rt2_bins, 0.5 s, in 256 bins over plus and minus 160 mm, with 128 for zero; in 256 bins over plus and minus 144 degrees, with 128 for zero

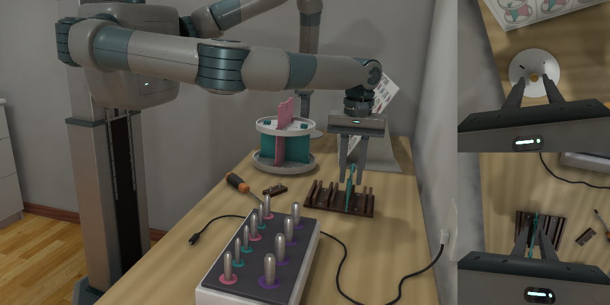R 723 -13 81, 0 0 -100, -99 -12 0, 28. L 415 586 50, 0 0 -100, 14 -99 0, 48. Base. Camera 877 -943 456, -45 83 -32, 88 47 -1

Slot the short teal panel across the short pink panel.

0 128 128 125 128 128 128 255 128 128 128 128 128 128 159 128 128 128
